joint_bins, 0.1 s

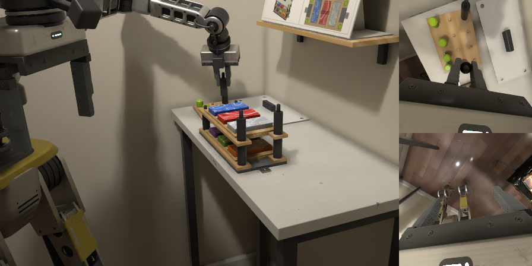R joints 114 56 -93 122 -69 97 -114, 348 -205 295, 0 0 -100, 0 -100 0, 110. L joints 75 101 -91 97 -110 76 -82, 279 633 123, -4 34 -94, 99 14 0, 21. Torso joints 452. Base. Camera 701 -591 465, -36 86 -37, 93 37 -5

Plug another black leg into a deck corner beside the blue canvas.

128 128 128 128 128 128 128 255 129 123 133 135 126 135 129 29 128 128 128 128
